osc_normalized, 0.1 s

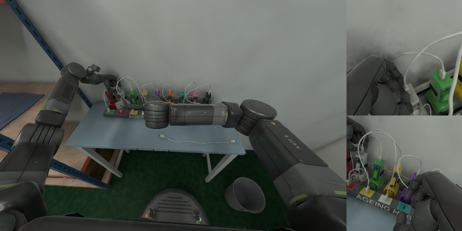R 451 151 188, 23 37 -90, 97 0 24, 12, tips 18 27 107, 18 66 107, 6 43 74, -10 40 66, -21 39 60. L 644 363 153, 0 -42 -91, -100 8 -4, 1, tips 18 -36 106, 19 -57 109, 6 -45 63, -10 -43 55, -22 -42 51. Base. Camera 91 6 581, 65 4 -76, 5 -100 0

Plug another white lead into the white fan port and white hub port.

[0.000, 0.000, 0.000, 0.000, 0.000, 0.000, 0.74, 0.000, 0.000, 0.000, 0.000, 0.000, 0.000, 0.000, 0.000, 0.000, 0.000, 0.000, 0.000, 0.000, 0.000, 0.000, -0.001, 0.002, -0.016, 0.000, 0.000, 0.000, 1.00, 0.000, 0.000, 0.000, 0.000, 0.000, 0.000, 0.000, 0.000, 0.000, 0.000, 0.000, 0.000, 0.000, 0.000, 0.000, 0.000, 0.000, 0.000]
